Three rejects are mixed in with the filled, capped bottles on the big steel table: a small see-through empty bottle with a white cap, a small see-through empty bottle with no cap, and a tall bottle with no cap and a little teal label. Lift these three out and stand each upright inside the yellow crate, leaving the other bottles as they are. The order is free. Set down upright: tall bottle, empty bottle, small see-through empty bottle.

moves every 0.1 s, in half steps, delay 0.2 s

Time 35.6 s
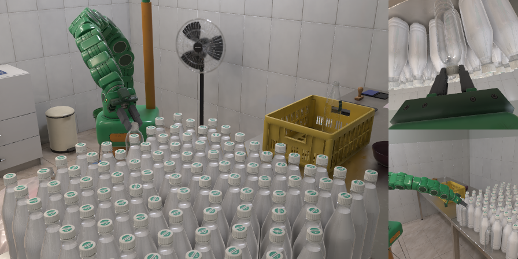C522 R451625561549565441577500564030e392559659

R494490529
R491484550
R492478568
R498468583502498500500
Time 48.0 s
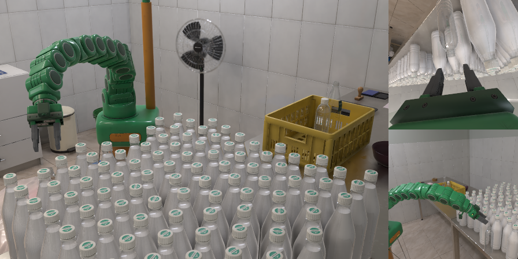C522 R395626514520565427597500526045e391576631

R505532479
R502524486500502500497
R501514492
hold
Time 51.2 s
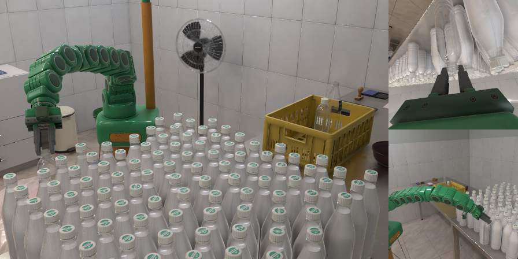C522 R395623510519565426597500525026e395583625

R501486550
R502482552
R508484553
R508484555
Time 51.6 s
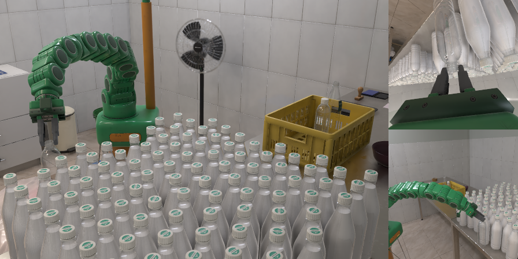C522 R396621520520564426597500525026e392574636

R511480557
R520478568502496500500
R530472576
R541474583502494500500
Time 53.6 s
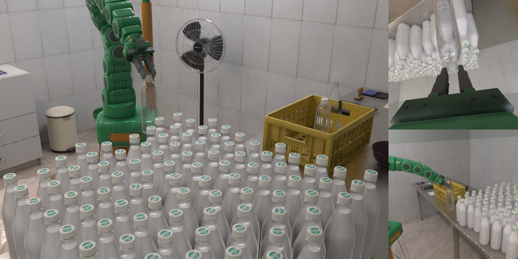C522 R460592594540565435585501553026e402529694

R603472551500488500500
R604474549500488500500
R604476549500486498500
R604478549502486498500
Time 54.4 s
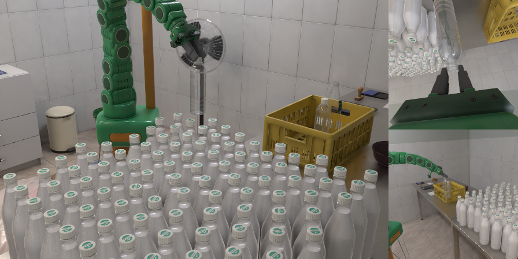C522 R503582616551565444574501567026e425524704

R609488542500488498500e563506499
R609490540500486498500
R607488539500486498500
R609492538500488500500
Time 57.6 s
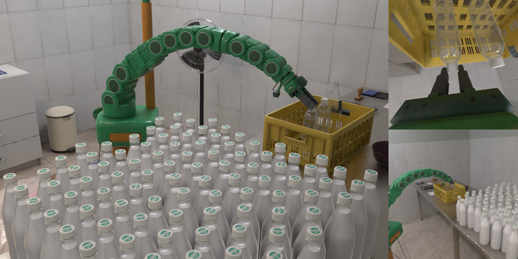C522 R616633635567564463548500587026e513575692

hold
hold
hold
hold
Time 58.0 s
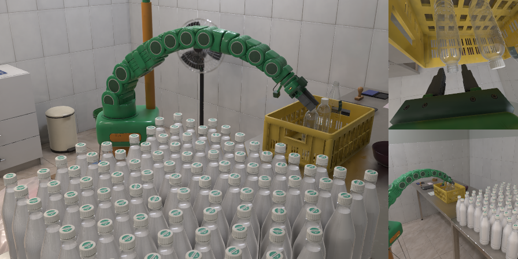C522 R616634635567565463548500587047e513575692

hold
R496496501500500500540
R492488503
R485478508
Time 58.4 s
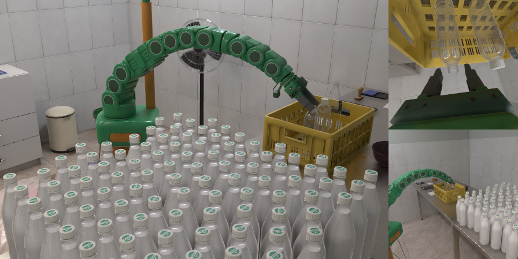C522 R616634635567565463548500587061e513575692

R476466514
R466454519
R455446525
R444442531
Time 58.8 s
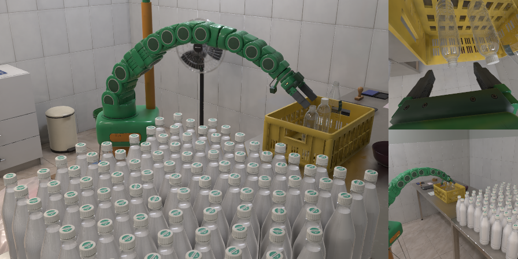C522 R611629637567565463549500587094e510571693

R438444533
R438448533
R446458530
R459468522
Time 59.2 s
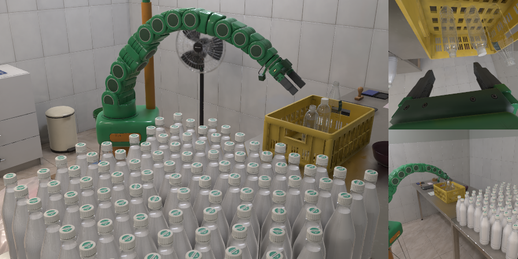C522 R601618643567564463548500587094e499557700

R470480517
R483488511
R493492505
hold
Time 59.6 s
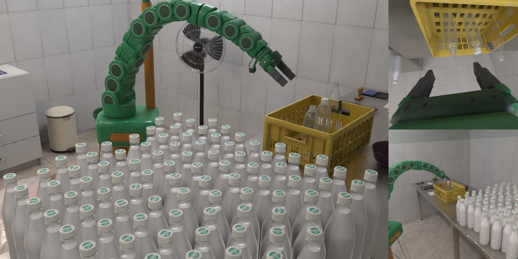C522 R591611649567564463548500587094e490549705

hold
hold
hold
R500498500
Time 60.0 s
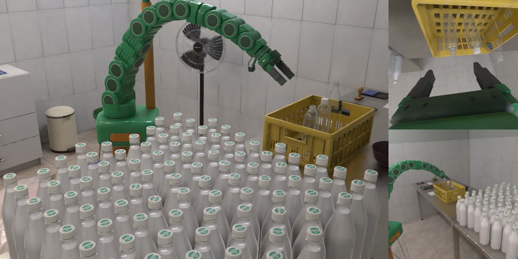C522 R590611649567565463548500587094e489548705

R500496500
hold
hold
hold
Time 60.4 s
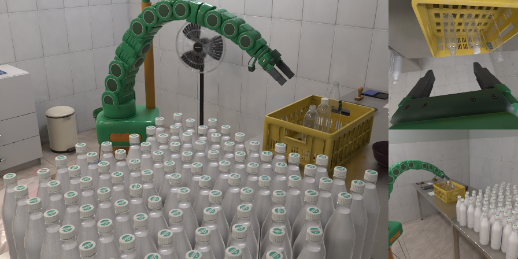C522 R590610649567565463548500587094e489548705

hold
hold
hold
hold
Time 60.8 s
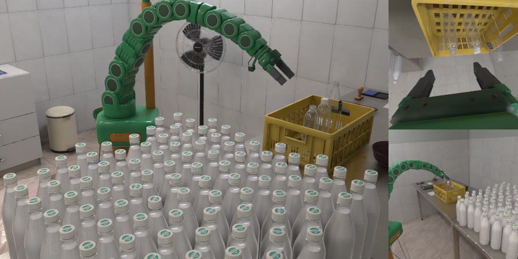C522 R590610649567565463548500587094e489548705

hold
hold
hold
hold
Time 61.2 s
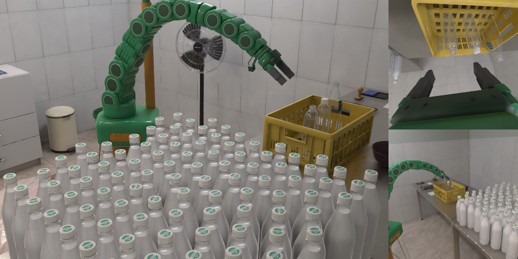C522 R590610649567565463548500587094e489548705

hold
hold
hold
hold
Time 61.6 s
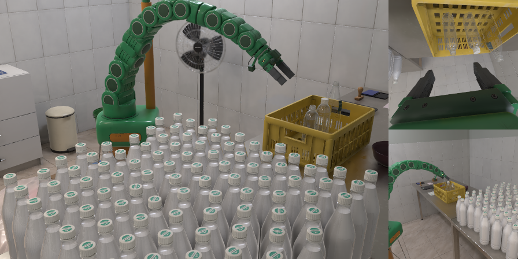C522 R590610649567565463548500587094e489548705

hold
hold
hold
hold
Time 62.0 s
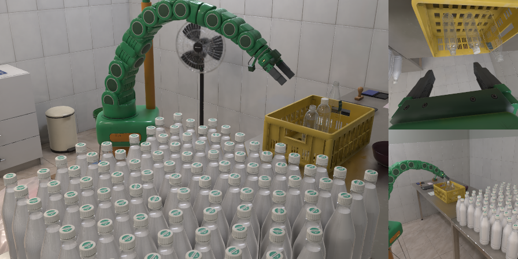C522 R590610649567565463548500587094e489548705

done
